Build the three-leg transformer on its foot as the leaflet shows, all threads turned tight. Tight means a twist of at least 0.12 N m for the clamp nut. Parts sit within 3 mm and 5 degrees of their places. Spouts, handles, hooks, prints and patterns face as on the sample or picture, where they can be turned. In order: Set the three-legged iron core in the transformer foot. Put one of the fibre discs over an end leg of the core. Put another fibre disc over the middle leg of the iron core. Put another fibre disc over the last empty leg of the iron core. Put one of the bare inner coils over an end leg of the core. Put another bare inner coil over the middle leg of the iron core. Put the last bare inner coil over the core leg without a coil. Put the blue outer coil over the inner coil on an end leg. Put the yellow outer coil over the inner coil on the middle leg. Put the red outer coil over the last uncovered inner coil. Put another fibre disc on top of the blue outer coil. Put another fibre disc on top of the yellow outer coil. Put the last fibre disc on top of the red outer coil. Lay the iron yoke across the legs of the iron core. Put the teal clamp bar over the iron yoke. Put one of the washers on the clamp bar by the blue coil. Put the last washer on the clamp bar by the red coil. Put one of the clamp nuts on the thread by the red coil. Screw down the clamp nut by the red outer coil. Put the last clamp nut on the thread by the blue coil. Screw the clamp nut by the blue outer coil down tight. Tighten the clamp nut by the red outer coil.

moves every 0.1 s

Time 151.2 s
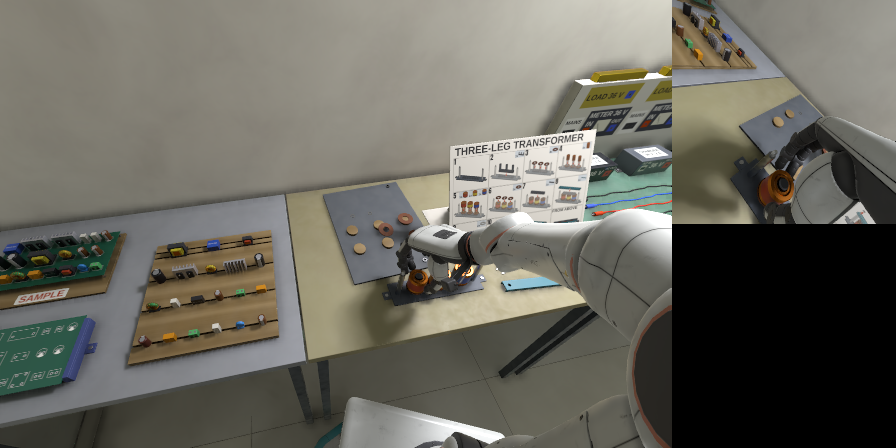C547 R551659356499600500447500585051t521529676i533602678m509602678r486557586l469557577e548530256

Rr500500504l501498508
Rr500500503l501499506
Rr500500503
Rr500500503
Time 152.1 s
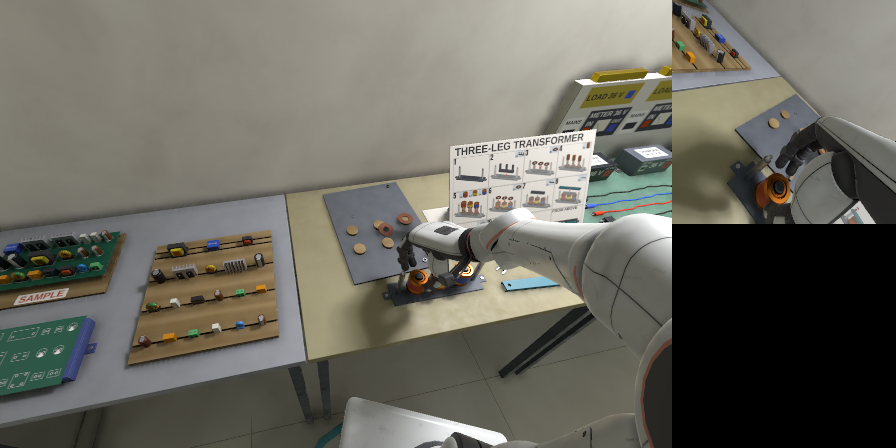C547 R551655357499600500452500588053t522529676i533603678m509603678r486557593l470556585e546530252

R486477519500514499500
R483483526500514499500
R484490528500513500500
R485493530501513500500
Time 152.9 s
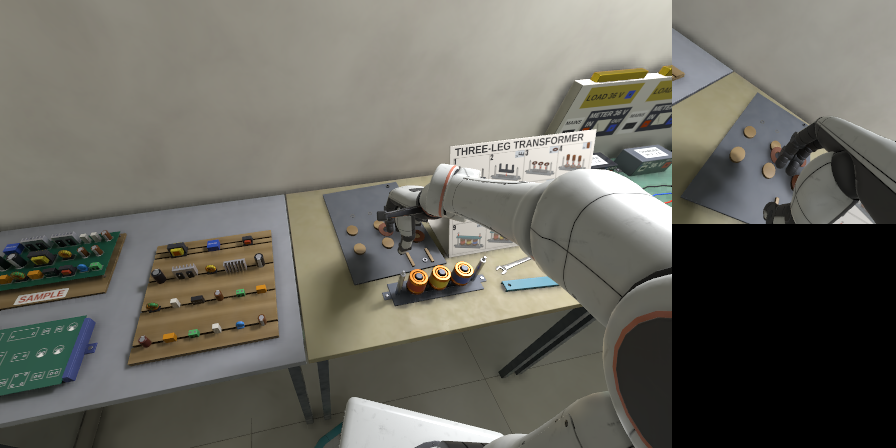C547 R540647380501600498489502599053t522529676i533603678m509603678r486557593l470556585e546530259

R496500534501513499500
R500502535501514499500
R505504539501516499500
R511507543501518499500
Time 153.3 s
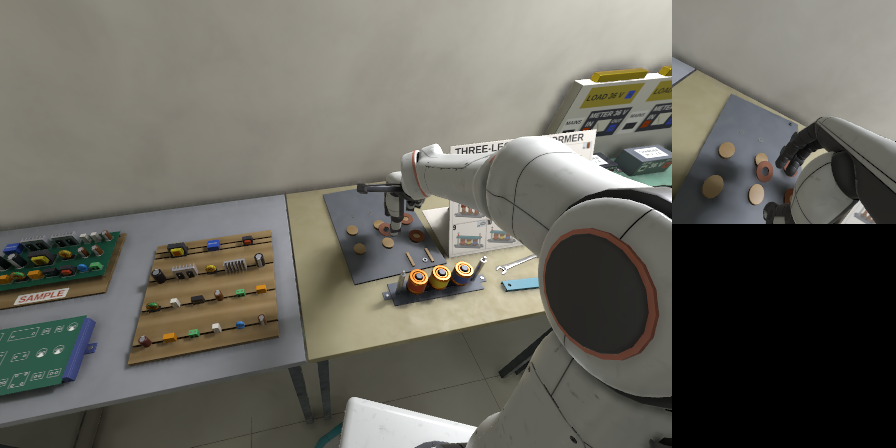C547 R540648396502600497511502599053t522529676i533603678m509603678r486557593l470556585e545532274

R517509543501519499500
R523512540501518499500
R528515537501518499500
R527518529501517498500
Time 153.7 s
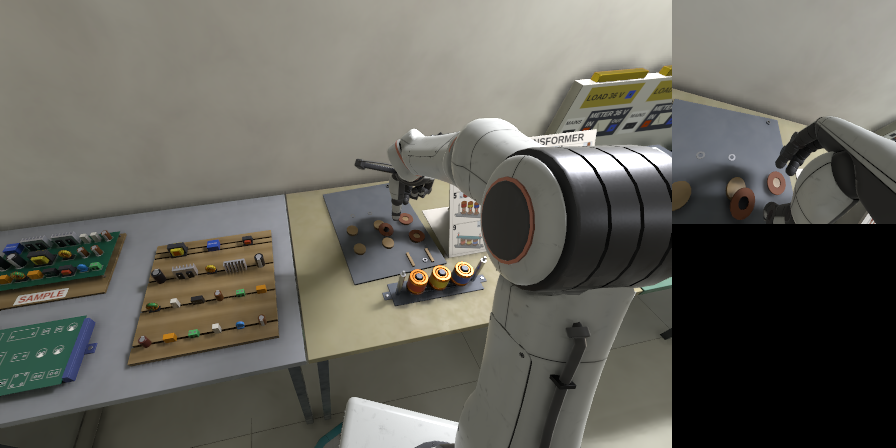C547 R548653414502600496537503593053t522529676i533603678m509603678r486557593l470556585e544539292

R521519517501514498500
R513515507502509499500
R507508501
R503502499501501499500
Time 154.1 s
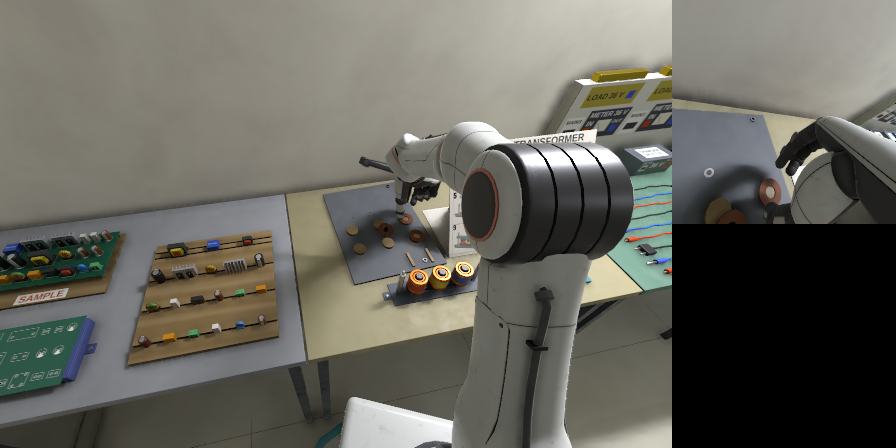C547 R554659419502600498550501587053t522529676i533603678m509603678r486557593l470556585e544543299

hold
hold
hold
hold
R501499498
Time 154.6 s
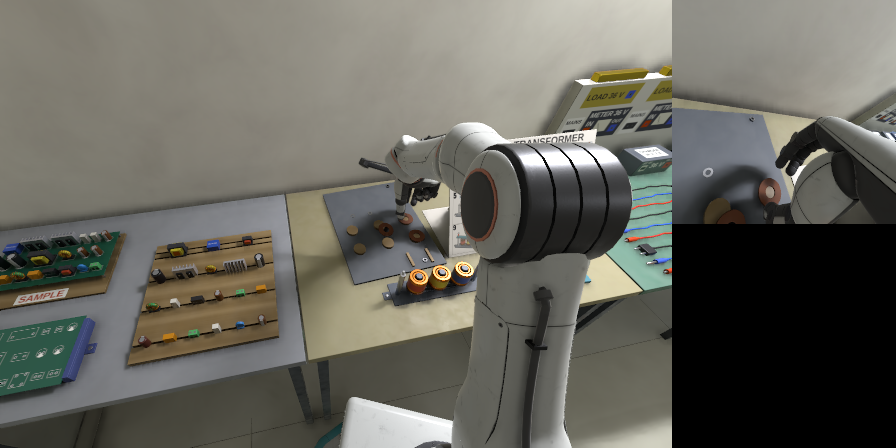C547 R554659419503600498550500587053t522529676i533603678m509603678r486557593l470556585e544543299

R501499497
hold
R501499499
hold
R501500499
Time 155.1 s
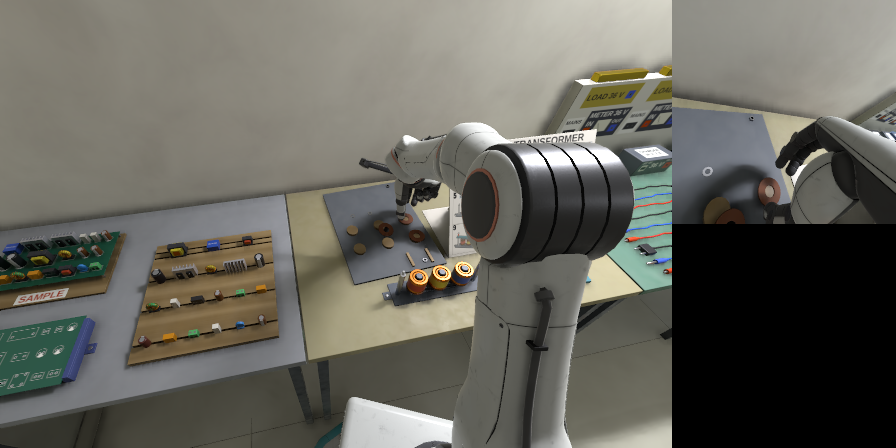C547 R554659419503600498550500587053t522529676i533603678m509603678r486557593l470556585e544543299

R502506499
R504513500
R504518500
R504518499
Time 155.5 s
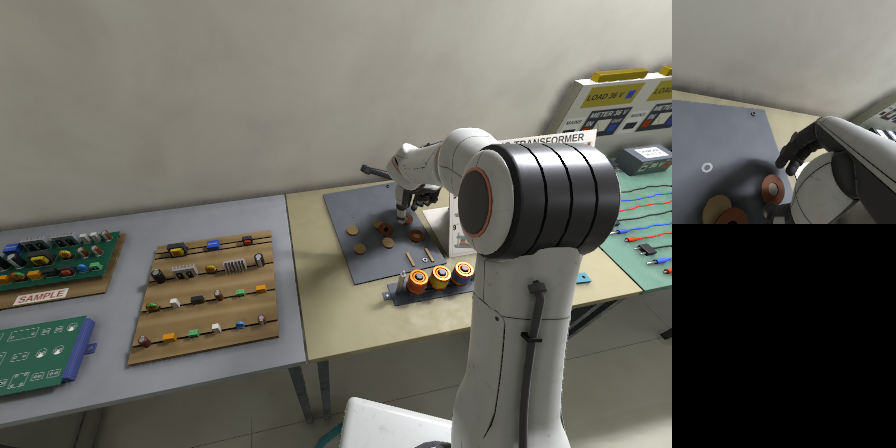C547 R555665419503600497550501587053t522529676i533603678m509603678r486557593l470556585e545545301

R502515499500500500500
R501511499
R500505500
hold
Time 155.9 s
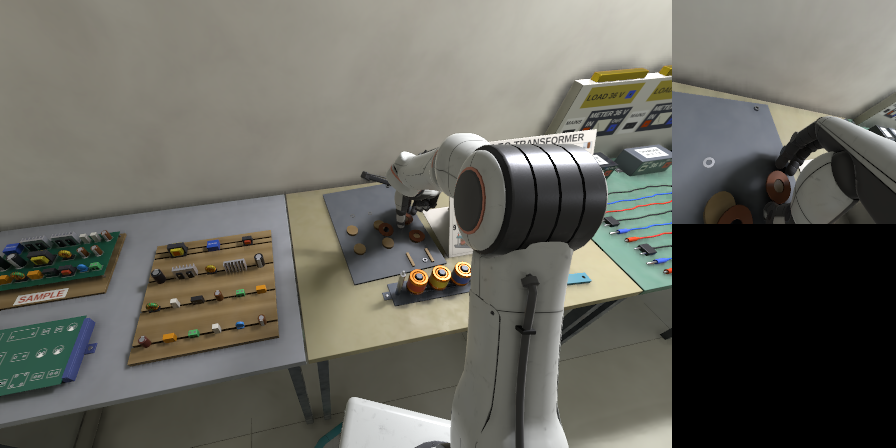C547 R556670419503600497550501587053t522529676i533603678m509603678r486557593l470556585e545547304

hold
Rt500502500m500499500
Rt500505500i500496500m500495500
hold
Rt500504500m500495500
